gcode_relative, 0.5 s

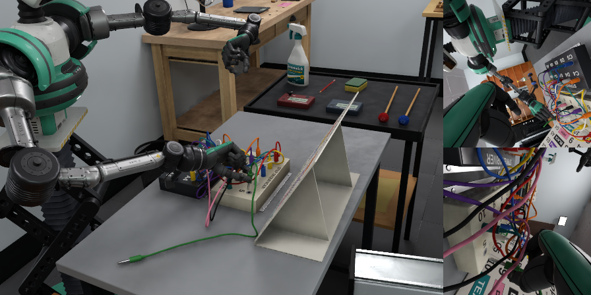R 573 -178 909, 84 -20 -51, 29 95 11, 2, tips 15 34 125, 16 58 125, 6 45 63, -10 43 56, -22 42 51. L 562 202 1074, 26 -86 -43, 95 30 -1, 8, tips 15 -30 124, 15 -63 125, 6 -43 74, -10 -40 66, -22 -39 59. Base. Camera 580 -1249 1550, -6 89 -46, 100 3 -7

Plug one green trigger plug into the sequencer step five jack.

T1 G91 G1 X0.0 Y-0.5 Z-4.6 A-0.3 B-0.2 C-0.1 S0.0
T2 G91 G1 X0.0 Y0.0 Z0.0 A0.0 B0.0 C0.0 S8.5
